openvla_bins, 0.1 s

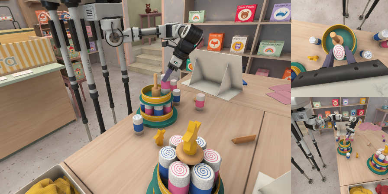R 97 -95 748, -43 72 55, 27 -48 83, 33. Base. Camera 1274, -6 -87 -49

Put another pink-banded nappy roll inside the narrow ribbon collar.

128 133 131 128 128 128 70 128 128 128
